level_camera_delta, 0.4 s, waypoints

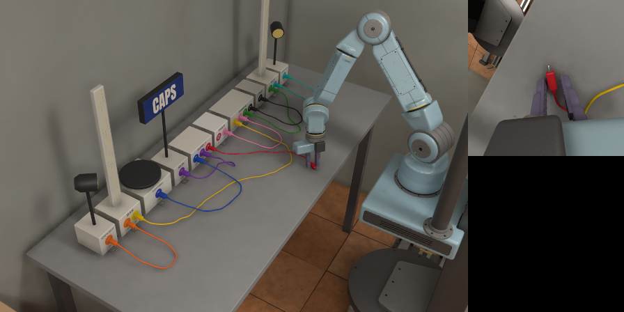R 297 1269 1497, 7 97 -23, -95 -1 -32, 22. Base. Camera 1286, 1 64 77, 100 -1 0

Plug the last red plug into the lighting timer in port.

R500502500500500500500 B500500500
